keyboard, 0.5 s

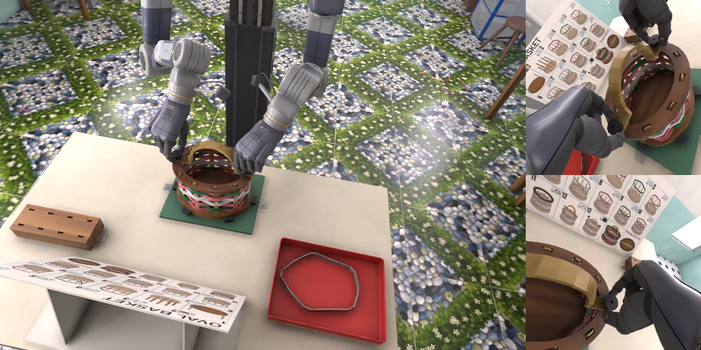R -166 663 599, 1 100 1, -49 1 -87, 9, tips 14 30 124, 16 64 125, 6 43 67, -9 40 60, -21 40 54. L 15 663 564, 0 100 0, 75 0 66, 9, tips 15 -32 124, 15 -66 125, 6 -44 63, -10 -42 56, -22 -41 51. Base. Camera 813, 6 77 63, 100 -7 0

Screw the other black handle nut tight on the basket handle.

R> d1 f1 q7 z2 thumb -3 -16 3 index -2 14 4 middle 0 0 1 ring 0 0 2 little 0 0 1 L> q7 z3 thumb 0 14 4 index -2 -15 4 little -1 1 0
